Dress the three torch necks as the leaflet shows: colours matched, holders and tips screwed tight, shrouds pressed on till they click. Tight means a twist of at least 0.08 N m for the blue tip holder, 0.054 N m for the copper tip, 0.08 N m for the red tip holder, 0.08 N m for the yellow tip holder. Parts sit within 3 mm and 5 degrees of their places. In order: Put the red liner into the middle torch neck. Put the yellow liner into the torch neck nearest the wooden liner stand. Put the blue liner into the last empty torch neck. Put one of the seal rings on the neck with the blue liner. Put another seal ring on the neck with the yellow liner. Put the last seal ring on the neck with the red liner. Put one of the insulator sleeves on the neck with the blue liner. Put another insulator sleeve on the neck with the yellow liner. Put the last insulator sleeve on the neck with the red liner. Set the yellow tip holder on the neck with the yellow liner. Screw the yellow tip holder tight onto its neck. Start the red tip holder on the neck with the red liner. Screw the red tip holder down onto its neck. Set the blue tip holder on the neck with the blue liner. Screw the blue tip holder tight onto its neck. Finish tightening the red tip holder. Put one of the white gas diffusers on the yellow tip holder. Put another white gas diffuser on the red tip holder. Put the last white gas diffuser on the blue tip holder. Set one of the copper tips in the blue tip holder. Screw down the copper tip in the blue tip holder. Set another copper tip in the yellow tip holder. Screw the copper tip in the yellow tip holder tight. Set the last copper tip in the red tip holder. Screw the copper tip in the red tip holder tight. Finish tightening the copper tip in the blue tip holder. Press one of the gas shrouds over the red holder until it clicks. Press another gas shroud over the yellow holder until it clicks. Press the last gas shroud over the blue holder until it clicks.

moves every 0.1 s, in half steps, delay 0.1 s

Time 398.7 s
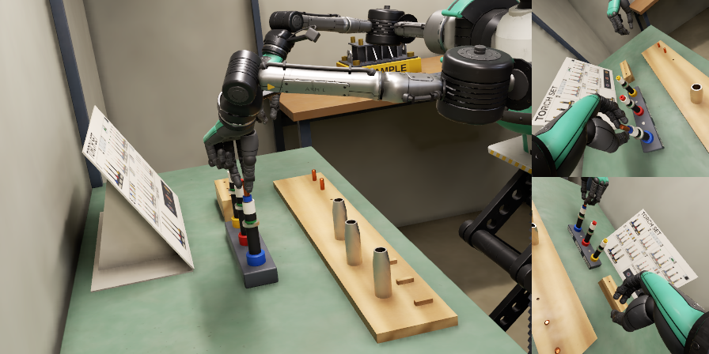C519 R489586604500600501425500433017t515531624i524563626m506563625r490540566l479539559e570553672 L479588503500600500543500410014t515467624i525439625m506439625r490460565l478461557e568552470

L503500499499416502500i499503501m500503500l500500502
L504498500499406502500
L506500502500402500500i500502500l501500501e522452481
L503500503500402500500
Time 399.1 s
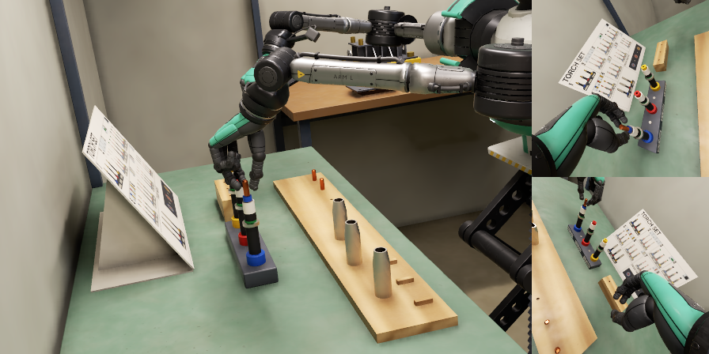C519 R489586603500600501425500433017t515531624i524563626m506563625r490540566l479539559e570553672 L480589503500600500586500449013t515467624i524439626m507439626r490460566l478461559e577549458

L499498504499398502500
L499500504499394502500
L497498501498392499500e465468564
L497498501498390499500
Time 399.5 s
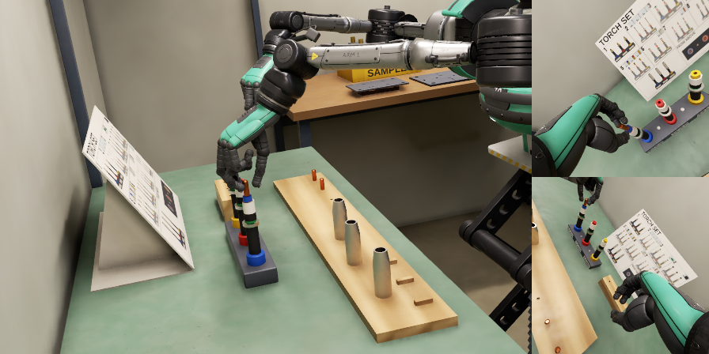C519 R489586604500600501425500433017t515531624i524563626m506563625r490540566l479539559e570553672 L480589504500600501598500520013t515467624i524440625m507439625r490460566l479461559e576540461

L497498501498390499500
L499498502498392499500t500497500i500503500m500503500e453504606
L499498502498402499500t500495500i500505500m500505500
L499498504496412499500t500495500i500505500m500505500
